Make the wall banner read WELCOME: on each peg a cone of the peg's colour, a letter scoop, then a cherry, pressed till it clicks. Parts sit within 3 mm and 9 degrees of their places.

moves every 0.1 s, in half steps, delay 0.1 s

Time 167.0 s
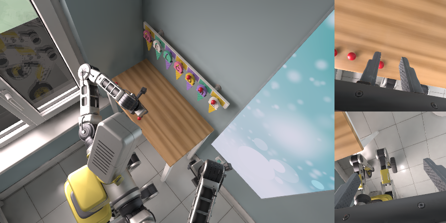C564 R552726280500600500555500416110e528693215 L490769376528593524565500424033e422733408

L466584489477500526500
L482560493485500517500
L493534498492500509500e497506500
L497514500
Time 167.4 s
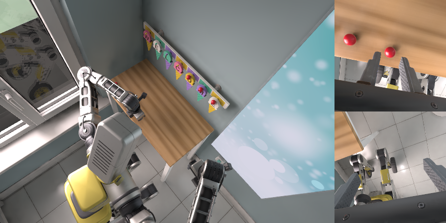C564 R552726280500600500555500416110e528693215 L483785374512599510565500424033e418741409

hold
L500500500
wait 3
L503498500
hold
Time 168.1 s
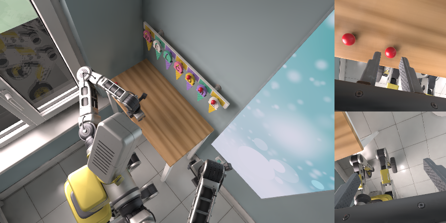C564 R552726280500600500555500416110e528693215 L483786374511599509565500424033e418740409

L503500500
hold
hold
L501512502
L502524503
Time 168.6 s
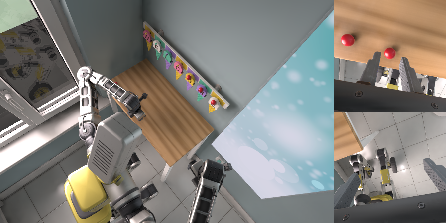C564 R552726280500600500555500416110e528693215 L484786374511599509565500424033e418740409

L504532505
L505532504
L504526502
L501518502
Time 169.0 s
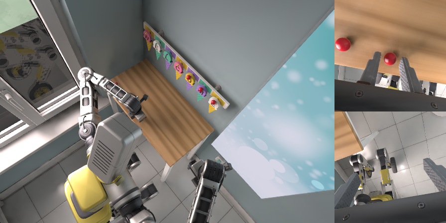C564 R552726280500600500555500416110e528693215 L485792375511599509565500424033e418743410

hold
L500502500
hold
hold
L500500500500500503467
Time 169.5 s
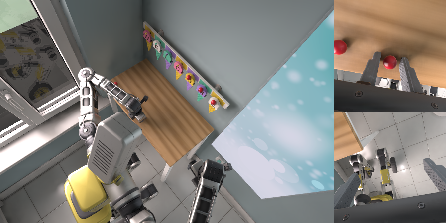C564 R552726280500600500555500416110e528693215 L485794375511599509565500424033e418743410

hold
L500500500500500500500
hold
L501486502502500499500
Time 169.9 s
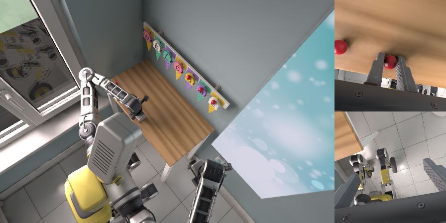C564 R552726280500600500555500416110e528693215 L485794375510599509565500424021e419743410

L502462503504500495500
L512434509512500486500
L523412520522500476500
L536404530530500467500
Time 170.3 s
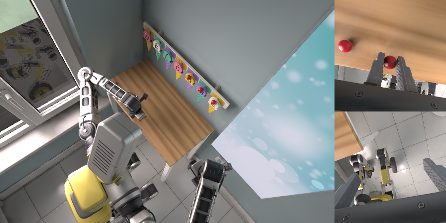C564 R552726280500600500555500416110e528693215 L486786376516598513565500424021e418741409

L544408537533500461500e494474495
L548414542535500457500e492480493
L552420544535500457500e490488497
L552424544535500457500
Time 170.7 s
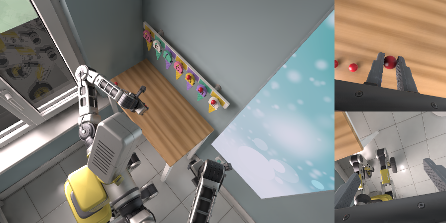C564 R552726280500600500555500416110e528693215 L495766384541585535565500424021e417736408

L552426544535500457500
L550426545537500456500
L550426545537500456500
L552424544538500458500
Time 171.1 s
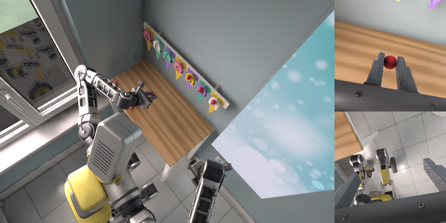C564 R552726280500600500555500416110e528693215 L506750393563556553565500424021e416736408

L552422544537500459500
L552420544535500457500
L551418546534500459500e512504503
L550420545532500463500e515500503
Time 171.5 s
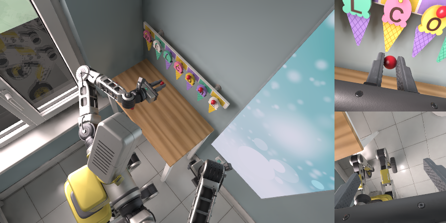C564 R552726280500600500555500416110e528693215 L517734403575519564565500424021e418738409

L548426542528500468500e522500503
L543444535520500477500
L532466525
L517484515502500496500
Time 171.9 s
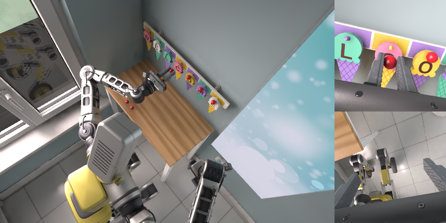C564 R552726280500600500555500416110e528693215 L527719412576489564565500424021e423738409

L505494506
hold
hold
hold
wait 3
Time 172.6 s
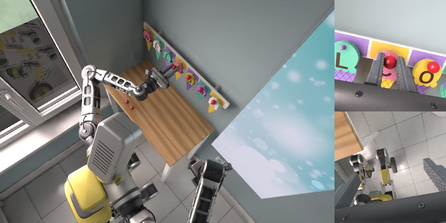C564 R552726280500600500555500416110e528693215 L529717413575487564565500424021e424738410

L500502500
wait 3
L501500502
L504498505
L508498507
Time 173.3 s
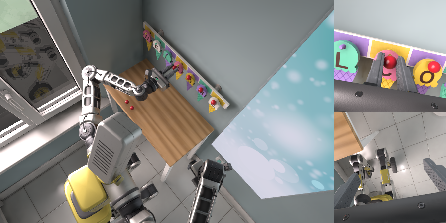C564 R552726280500600500555500416110e528693215 L530717414575487564565500424021e424738410

L509500508
L508500507
L508500507
L509500508
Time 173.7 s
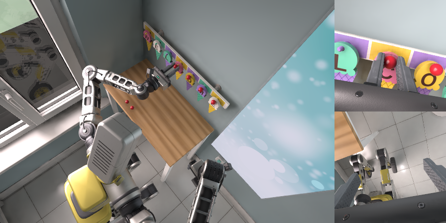C564 R552726280500600500555500416110e528693215 L531716415575487564565500424021e425738410

L508502507
hold
hold
L505502506
L511502511
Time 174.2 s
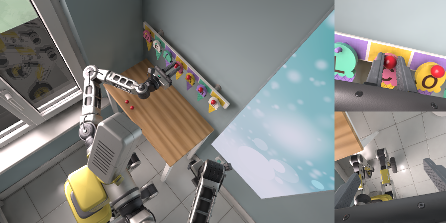C564 R552726280500600500555500416110e528693215 L532716416575486564565500424021e426738410

L513502513500500500500
L513502513
L506502508
L498502501
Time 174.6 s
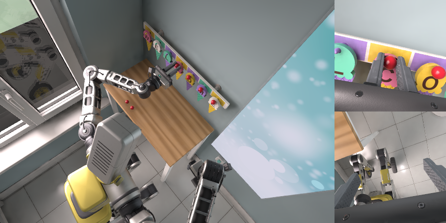C564 R552726280500600500555500416110e528693215 L533716417576486564565500424021e427738410

L497502500
hold
hold
L500500500500500500500
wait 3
L500500500500500500512
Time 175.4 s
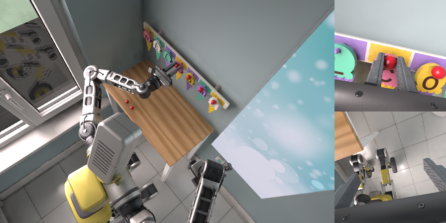C564 R552726280500600500555500416110e528693215 L533716417575486564565500424021e427738410

hold
hold
hold
L491502495
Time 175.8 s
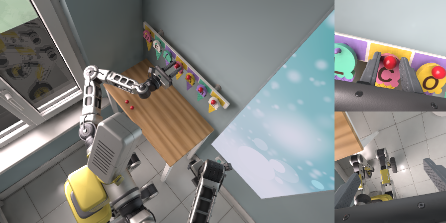C564 R552726280500600500555500416110e528693215 L533716417575486564565500424033e427738410

L472506476498500504500
L451516462492500509500
L430534453480500523500
L420552453470500536500
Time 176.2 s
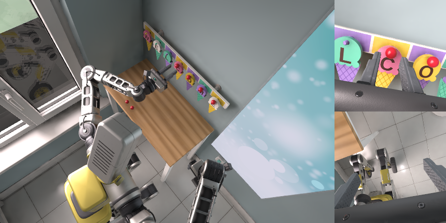C564 R552726280500600500555500416110e528693215 L525719411576493565565500424033e423738410

L420566459465500543500
L426572466463500544500e459494489
L429574474462500545500e463494488
L432574477462500545500
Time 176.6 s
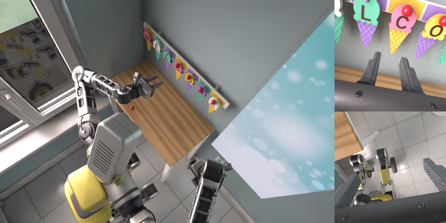C564 R552726280500600500555500416110e528693215 L509733403572532561565500424033e413738408

L433576479460500546500
L436576479461500548500
L437574481461500548500
L437576483460500546500
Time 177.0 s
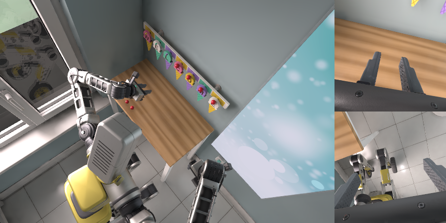C564 R552726280500600500555500416110e528693215 L494749398555569547564500424033e407739406

L437578483460500546500
L438582482462500545500
L441586483463498544500
L446588486465498543500
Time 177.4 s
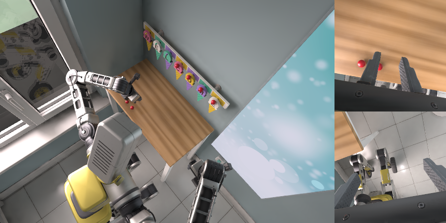C564 R552726280500600500555500416110e528693215 L481766394527594523564500423033e404742406

L459586489468500537500
L471574492476500528500
L484552495486500518500
L495532496492500509500
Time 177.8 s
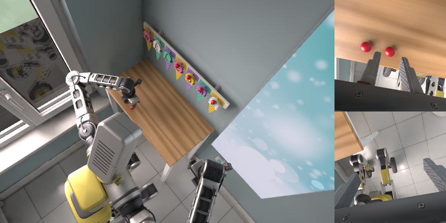C564 R552726280500600500555500416110e528693215 L473783392503600502565500424033e403746405

hold
L500504500498500501500
hold
hold
L501512502
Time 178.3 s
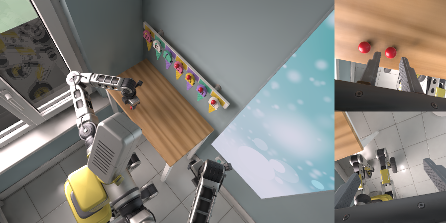C564 R552726280500600500555500416110e528693215 L472786392500600499565500424033e403747406

L501524502
L500532500
L502532499
L502526499
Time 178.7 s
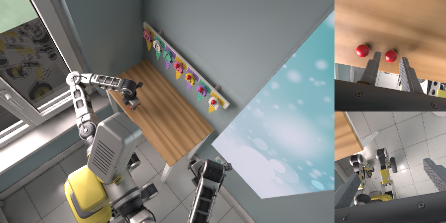C564 R552726280500600500555500416110e528693215 L472790392500600500565500424033e403748406

L500518500
hold
hold
hold
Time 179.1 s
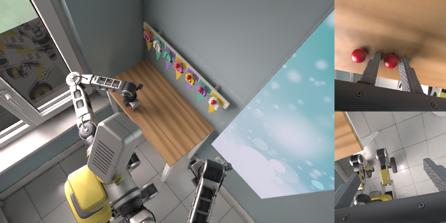C564 R552726280500600500555500416110e528693215 L473794392500600499565500424033e402749405

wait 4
L500500500500500500467
hold
hold
hold
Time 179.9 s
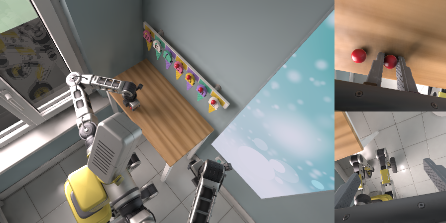C564 R552726280500600500555500416110e528693215 L473794392500600500565500424022e402749405

L503486500502500499500
L504462502505500496500
L512434509513500487500
L522412518523500474500
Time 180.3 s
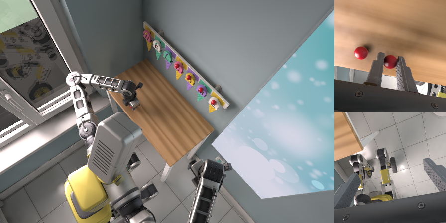C564 R552726280500600500555500416110e528693215 L473789392502600502565500424022e403748405

L533404530529500465500
L539410538532500460500
L545416541534500459500e489488493
L549420543537500459500
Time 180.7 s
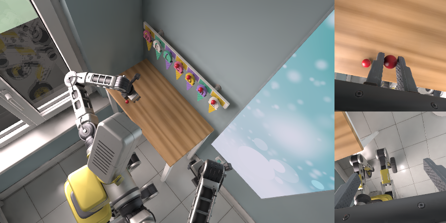C564 R552726280500600500555500416110e528693215 L481769399528593524565500424022e402746405

L550424545537500459500
L549428543535500457500
L549426543537500456500
L550426545537500456500
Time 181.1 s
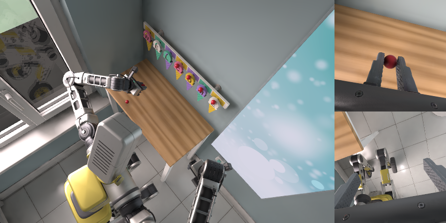C564 R552726280500600500555500416110e528693215 L491753408554571546565500424022e400745404

L550426545535500457500
L547424544535500457500
L550420545535500457500
L551418546535500460500
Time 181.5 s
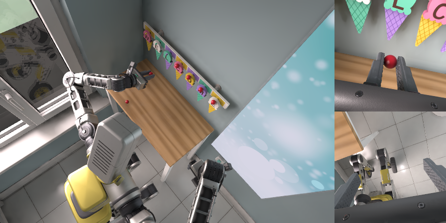C564 R552726280500600500555500416110e528693215 L502736418571537560565500424022e400745404

L550420545532500463500
L548426542528500468500
L541444537520500477500e523484507
L531466527e521486507
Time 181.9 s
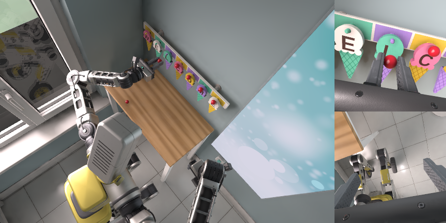C564 R552726280500600500555500416110e528693215 L513720427576504565565500424022e404745406

L517482515504500495500
L508496507
L501500502500500500500
hold
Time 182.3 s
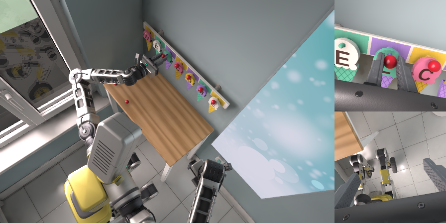C564 R552726280500600500555500416110e528693215 L516717430576500565565500424022e408743407

hold
L501500502
L504500505
L508500507
L509500508
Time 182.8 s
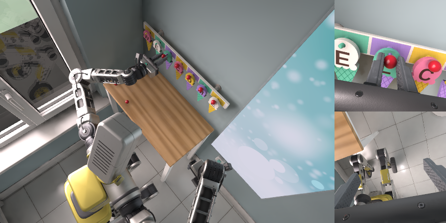C564 R552726280500600500555500416110e528693215 L516717430576500565565500424022e408743407

L509500508
L508500507
L508500507
hold
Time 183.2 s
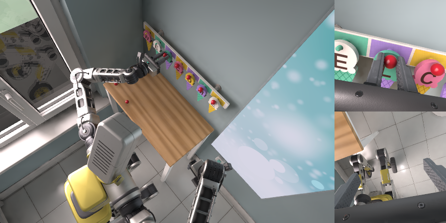C564 R552726280500600500555500416110e528693215 L518717432576500565565500424022e409742407

hold
L500500500
hold
L501500502
L506500505
L512500509
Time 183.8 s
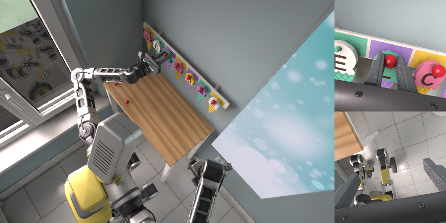C564 R552726280500600500555500416110e528693215 L519717433576500565565500424022e410742408

L514500512
L514500512
L508502507
L500502500
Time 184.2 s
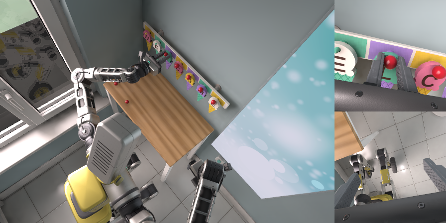C564 R552726280500600500555500416110e528693215 L519717433576500565565500424022e411742408

L499502498
hold
hold
L500502500500500500511
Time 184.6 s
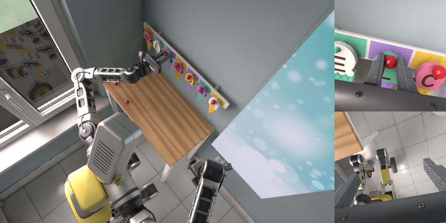C564 R552726280500600500555500416110e528693215 L519717433576500565565500424022e411742408

hold
L500500500
hold
L491500492
L469504476498500504500
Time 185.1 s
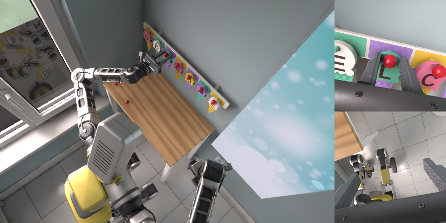C564 R552726280500600500555500416110e528693215 L519717433576500565565500424033e411742408

L445516459492500509500
L424538445480500523500
L416560441471500535500
L418574447466500541500
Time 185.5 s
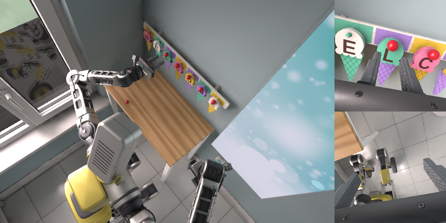C564 R552726280500600500555500416110e528693215 L509721425576511564565500424033e403744405

L423582453463500544500
L427584458462500545500
L428584462462500545500
L430586466462500545500
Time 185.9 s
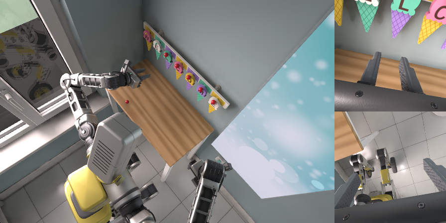C564 R552726280500600500555500416110e528693215 L492738415567548557565500424033e396747402

L433588466460500546500
L434592467460500546500
L435594469462500545500
L437598471463500544500
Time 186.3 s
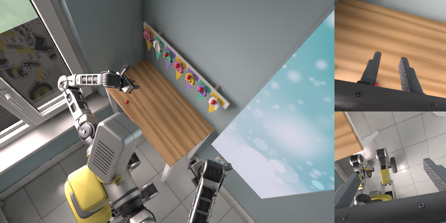C564 R552726280500600500555500416110e528693215 L477756407545581538565500424033e392749400

L445598475466500541500
L458594479471500535500
L473580485478500527500
L485556494485500517500
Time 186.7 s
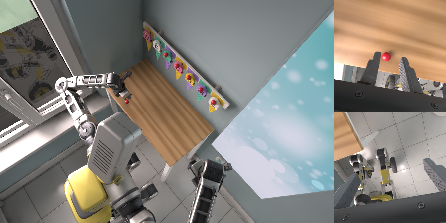C564 R552726280500600500555500416110e528693215 L466777402519597516564500424033e389751398

L493532498493500508500
L499512498
hold
hold
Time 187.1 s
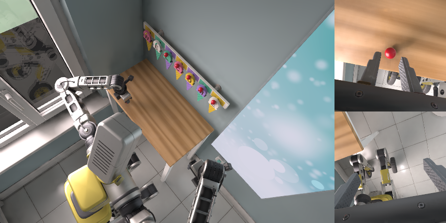C564 R552726280500600500555500416110e528693215 L464785401511599509564500424033e389752398

hold
L501512502
L502526503
L502534503
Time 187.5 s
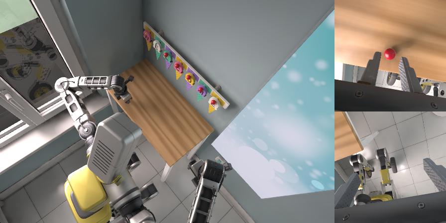C564 R552726280500600500555500416110e528693215 L464787401511599509564500424033e389752398

L504532502
L504526502
L501516502
L501508502
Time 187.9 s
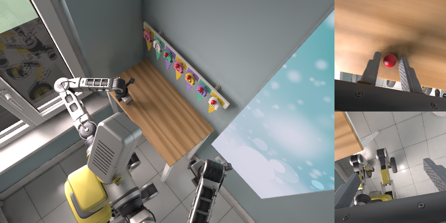C564 R552726280500600500555500416110e528693215 L465793402511599509564500424033e388752398

hold
hold
hold
L500498500498500501467
hold
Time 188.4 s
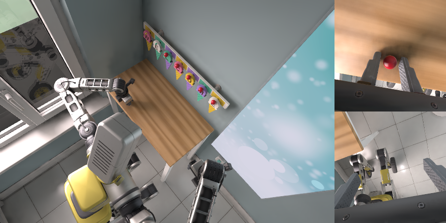C564 R552726280500600500555500416110e528693215 L465794402511599509564500424033e388752397

L500500500
hold
L500486500503500498500
L502462503504500495500
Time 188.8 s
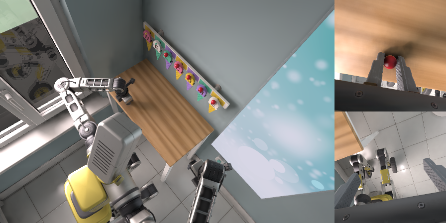C564 R552726280500600500555500416110e528693215 L465794402510599509564500424021e388752398

L509434511512500486500
L520412525522500476500
L528404536529500465500
L534408544532500460500
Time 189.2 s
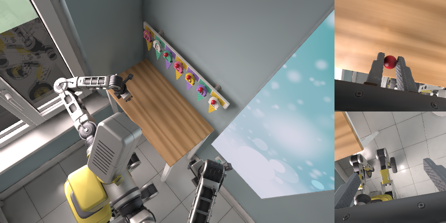C564 R552726280500600500555500416110e528693215 L467781404520596518564500424021e388752397

L538416549535498457500
L540420552537498459500
L540422552537500459500
L540426552535500457500e489512489
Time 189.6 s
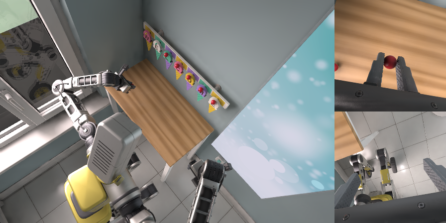C564 R552726280500600500555500416110e528693215 L475762414547579540565500424021e385752395

L540426552537500456500e491514489
L540426552537500456500
L540424552537500456500
L540424552537500459500
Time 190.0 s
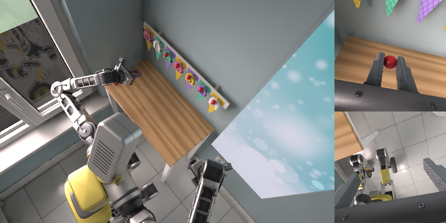C564 R552726280500600500555500416110e528693215 L484746426567547557565500424021e383754394

L542422551537500459500
L543420552534500459500
L543422552532500463500
L542428548527500469500
